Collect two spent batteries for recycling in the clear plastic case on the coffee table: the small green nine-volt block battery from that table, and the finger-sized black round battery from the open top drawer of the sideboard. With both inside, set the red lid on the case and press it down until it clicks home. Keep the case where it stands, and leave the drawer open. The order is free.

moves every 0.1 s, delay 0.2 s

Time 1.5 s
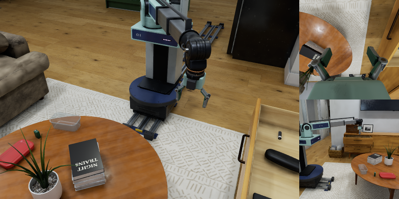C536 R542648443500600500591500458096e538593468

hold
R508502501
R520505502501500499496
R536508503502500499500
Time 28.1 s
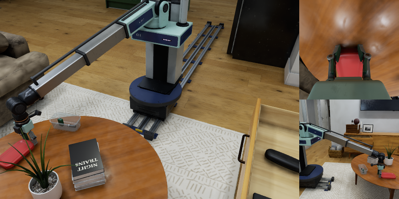C536 R346733472500600500591500458049e362670491

R513457506499514501500
R521461509498520502500
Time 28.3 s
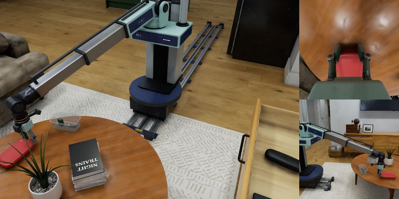C536 R346730472500600500591500458049e362667491

R528466512498523502500
R534474515497525502500
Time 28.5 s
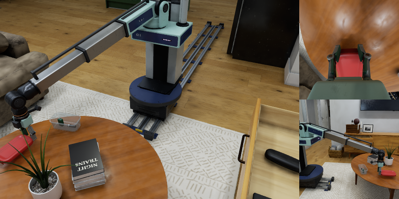C536 R348723473500600499588500453049e364661492

R538479516497526502500
R541486518497526502500
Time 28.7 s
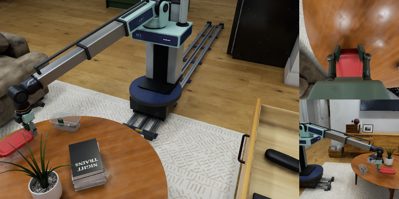C536 R352717475498600498582500443049e368655494

R543491518498526502500
R544494519498525502500
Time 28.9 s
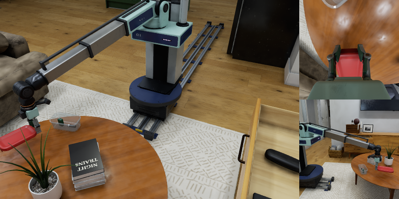C536 R357714477497600497573500432049e375652498

R543495519498525502500
R543496519499525503500
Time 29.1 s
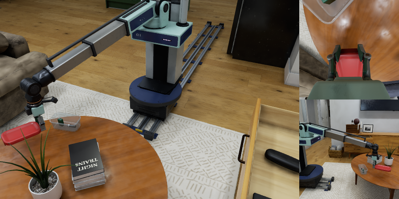C536 R364712480495600496563500422049e382650501

R544496519499526503500
R544497519499526503500
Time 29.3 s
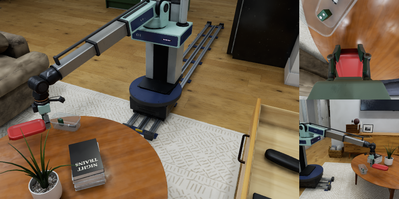C536 R371711483493600496552500414049e389649505

R543497520499526503500
R544497519499526503500
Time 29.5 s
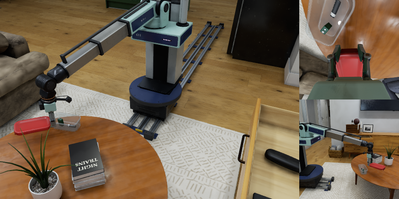C536 R378711486491600496539500408049e397649508

R544497519500526503500
R544498519500526503500
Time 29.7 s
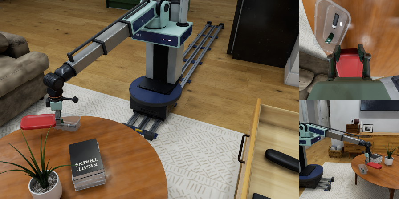C536 R384710489489599497526500403049e405648511

R544499519500525503500
R540502519500523503500
